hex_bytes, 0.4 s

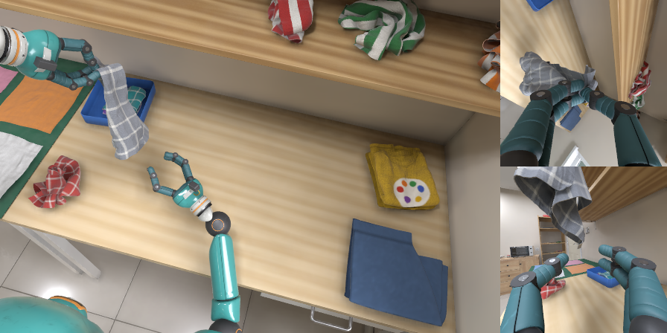R -204 846 531, -72 -33 61, 65 1 76, 44, tips 0 -31 145, 12 30 147, -12 30 147. L -294 518 553, 50 71 49, 51 -71 49, 0, tips 0 4 142, 12 -7 144, -12 -6 144. Base. Camera 1842, 5 84 53, 100 -6 0

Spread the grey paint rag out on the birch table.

8027F482D836834812A688008008008008008008008008007EC81A7D57FF7CE830FFF800800800800800800800800800800800800
